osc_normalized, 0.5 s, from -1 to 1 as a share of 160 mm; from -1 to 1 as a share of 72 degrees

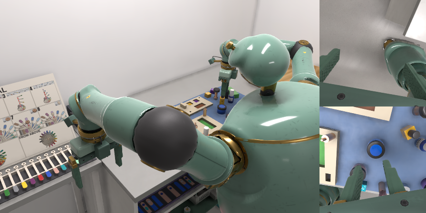R 486 -326 130, 0 1 -100, 38 -93 -1, 36. L 328 437 217, 0 0 -100, 0 -100 0, 110. Base. Camera -184 672 745, 64 -56 -52, -66 -75 0

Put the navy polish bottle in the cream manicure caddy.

[0.182, -0.631, -0.060, 0.003, -0.005, -0.052, 0.35, 0.000, 0.000, 0.000, 0.000, 0.000, 0.000, -1.00, 0.000, 0.000, 0.000]
